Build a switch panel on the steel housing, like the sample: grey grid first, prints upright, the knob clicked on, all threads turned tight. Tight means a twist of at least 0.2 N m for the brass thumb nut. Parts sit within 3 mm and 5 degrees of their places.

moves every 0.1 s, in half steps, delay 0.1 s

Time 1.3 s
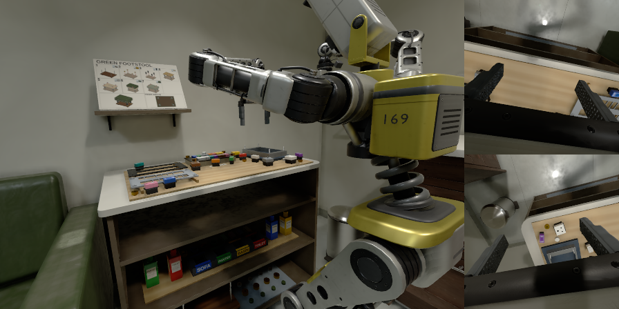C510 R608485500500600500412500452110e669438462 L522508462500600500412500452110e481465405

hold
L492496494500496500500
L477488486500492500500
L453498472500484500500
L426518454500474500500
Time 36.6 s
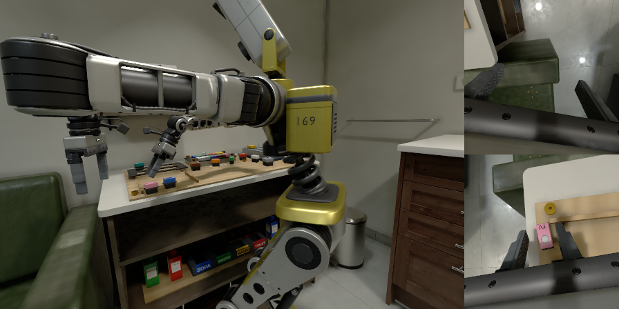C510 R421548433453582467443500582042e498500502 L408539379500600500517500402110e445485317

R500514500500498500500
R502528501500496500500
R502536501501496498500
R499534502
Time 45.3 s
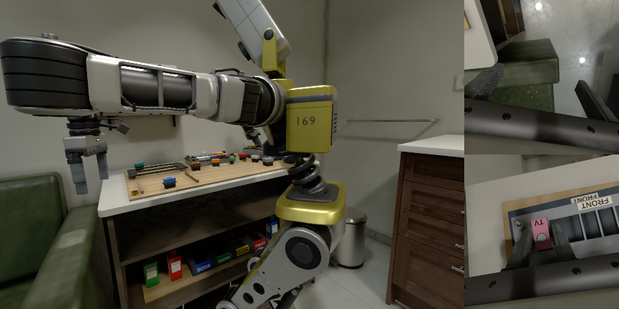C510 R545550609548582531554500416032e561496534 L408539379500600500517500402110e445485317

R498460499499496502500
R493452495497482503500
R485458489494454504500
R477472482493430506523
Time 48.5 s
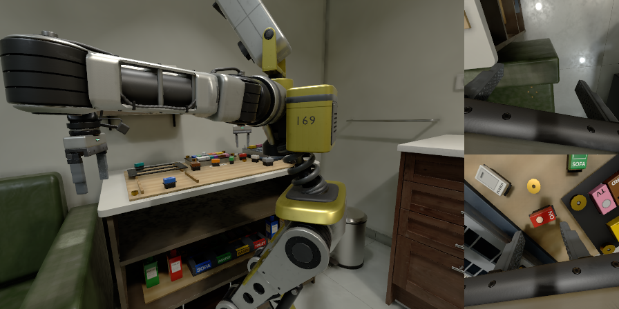C510 R514546565500600498401500489055e577491532 L408539379500600500517500402110e445485317

R497518497
hold
R500498500500500500500
hold
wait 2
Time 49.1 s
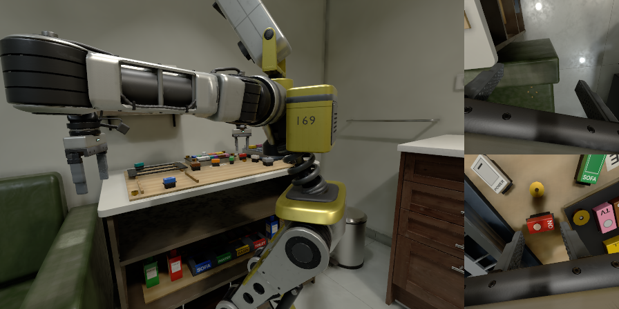C510 R513550564500600500403500476055e578492532 L408539379500600500517500402110e445485317

hold
R502500501
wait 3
R500508500
R500518500500502500500
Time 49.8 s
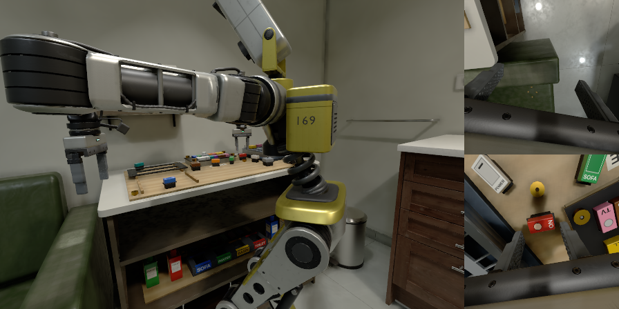C510 R513550564500600500403500476055e578492532 L408539379500600500517500402110e445485317

R500528500
R499532502
R499530502
R500524500
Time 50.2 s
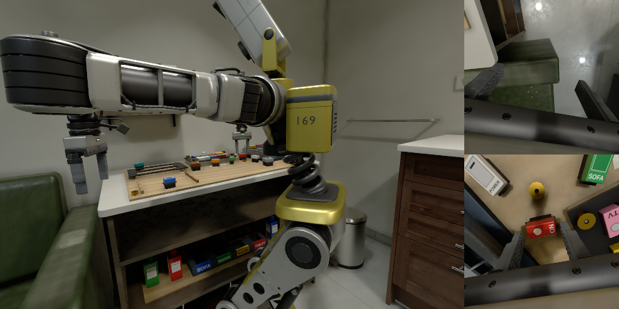C510 R513555564500600500403500477055e577493532 L408539379500600500517500402110e445485317

R501516498
R500510500
R500504500
hold
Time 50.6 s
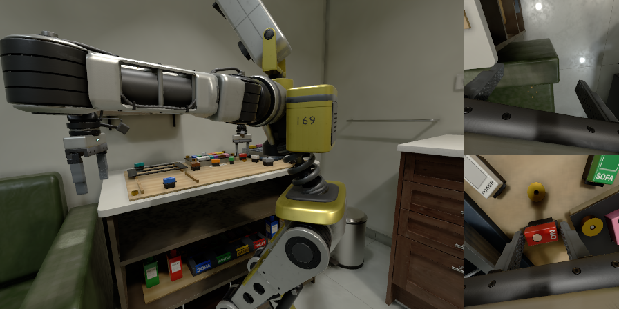C510 R513559564500600500403500477055e577494532 L408539379500600500517500402110e445485317

R500500500500502500460
R500500500500502500460
R500500500500500500460
R500500500500498500490
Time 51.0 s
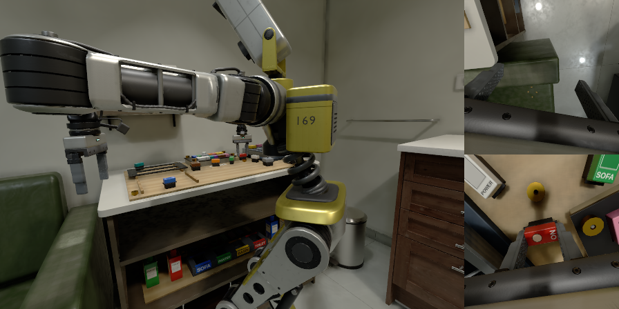C510 R513559564500600500402500478043e577494532 L408539379500600500517500402110e445485317

R500500500500500500490
R500500500500500500490
hold
hold
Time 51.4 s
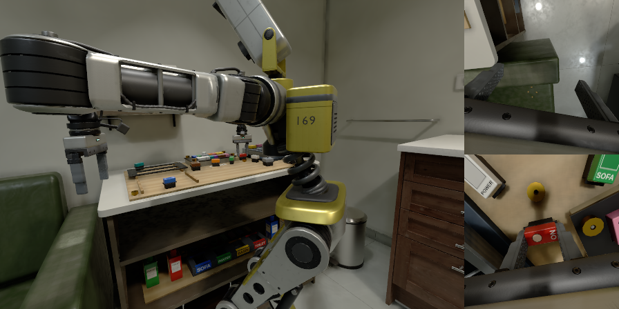C510 R513559564500600500403500477043e577494532 L408539379500600500517500402110e445485317

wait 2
R500492500
R500480500500504500500
R507462505500520500500
R513448512500540500500
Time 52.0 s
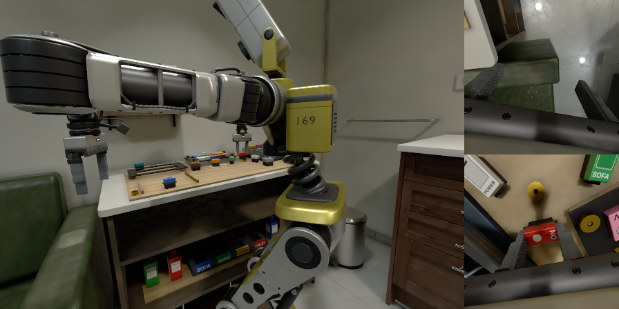C510 R514556565500600500402500480043e577493532 L408539379500600500517500402110e445485317

R517450518500560500500
R521460522500572500500
R522466524500578500500
R522470524500580500500
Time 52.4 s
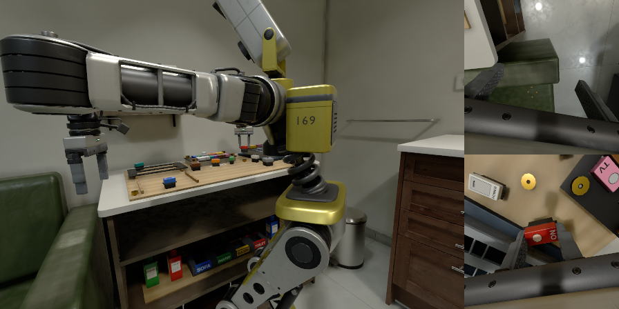C510 R517546569500600500404500526043e579491531 L408539379500600500517500402110e445485317

R521472522500578500500
R521472522501578498500
R522470524501578498500
R521470524500578500500
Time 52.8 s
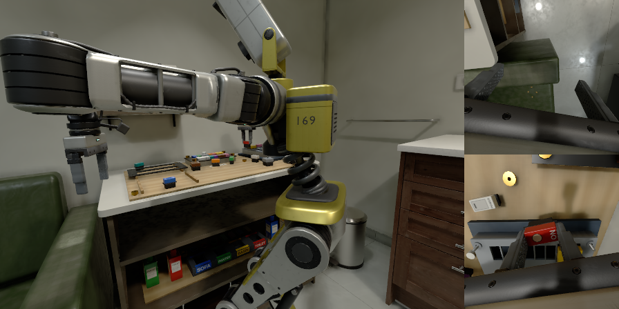C510 R522540574500600500435500576043e580491531 L408539379500600500517500402110e445485317

R523472522500578500500
R523474522500578500500
R523482522500578500500
R521492524500580500500e500492500 Le502500501
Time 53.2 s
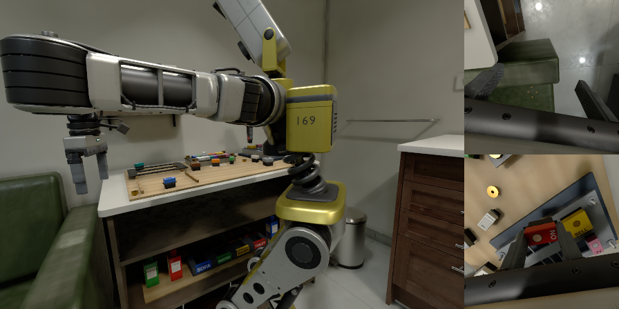C510 R527534579500600500487500599043e580490531 L408539379500600500517500402110e445485317

R521500524500580500500
R521500524501578498500
R523502522501578498500
R521504522502576501500
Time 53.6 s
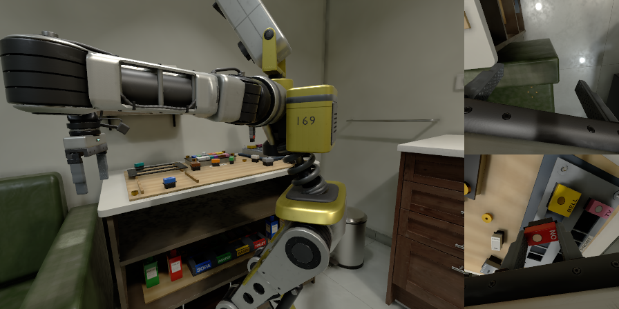C510 R532533584500600500545500589043e580489531 L408539379500600500517500402110e445485316

R521516522502572501500
R518528518500564500500
R511530511500540500500
R503522503
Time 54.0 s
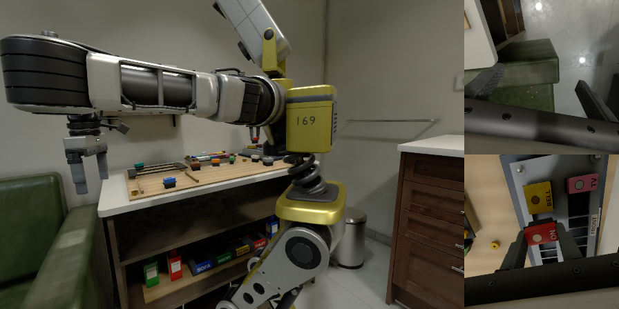C510 R536538588500600500583500556043e580490531 L408539379500600500517500402110e445485317

R500510500500502500500
hold
hold
R500508500
R500516500
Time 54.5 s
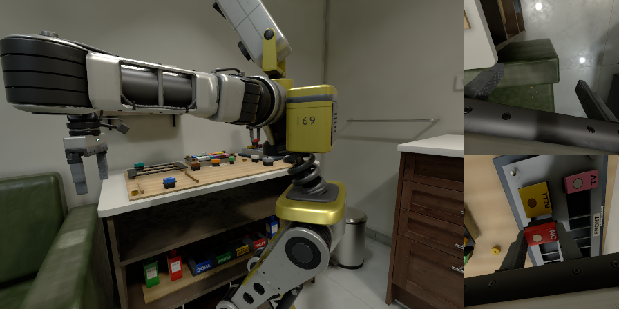C510 R536540588500600500584500554043e580490531 L408539379500600500517500402110e445485317

R499524502
R499528502
R500528500
R500526500
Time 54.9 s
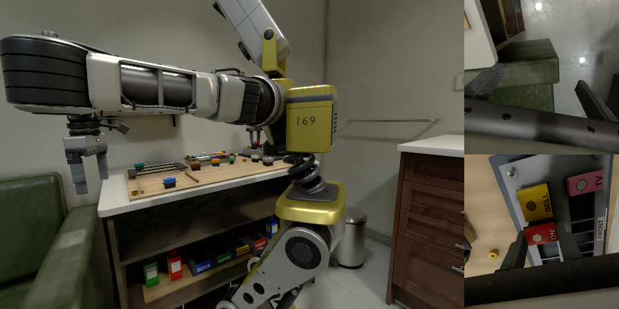C510 R536545588500600500584500554043e580491531 L408539379500600500517500402110e445485317

R500524500
R500524500
R500518500
R500512500
